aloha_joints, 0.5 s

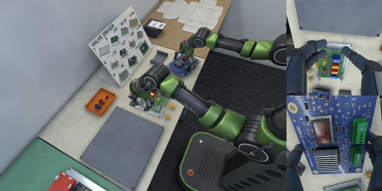R joints 7 -11 95 -11 -45 -163, 452 -284 16, 1 -1 -100, -94 33 -1, 124, tips 0 -71 145, 12 70 146, -12 69 146. L joints -10 -2 104 -7 -62 -169, 510 155 112, -1 0 -100, 100 0 -1, 29, tips 0 23 146, 12 -23 147, -12 -23 147. Torso joints 813. Base. Camera 283 507 766, 30 -50 -81, -88 -46 -5
[-0.180, -0.044, 1.807, -0.130, -1.082, -2.942, 0.23, 0.000, 0.023, 0.146, 0.012, -0.023, 0.147, -0.012, -0.023, 0.147, 0.126, -0.187, 1.663, -0.199, -0.789, -2.838, 0.98, 0.000, -0.071, 0.145, 0.012, 0.070, 0.146, -0.012, 0.069, 0.146, 0.813, 0.000, 0.000, 0.000]

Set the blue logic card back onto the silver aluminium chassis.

[-0.177, -0.048, 1.811, -0.125, -1.074, -2.944, 0.23, 0.000, 0.024, 0.146, 0.012, -0.023, 0.147, -0.012, -0.023, 0.147, 0.130, -0.191, 1.720, -0.185, -0.844, -2.857, 0.86, 0.000, -0.031, 0.149, 0.012, 0.039, 0.150, -0.012, 0.036, 0.150, 0.813, 0.000, 0.000, 0.000]
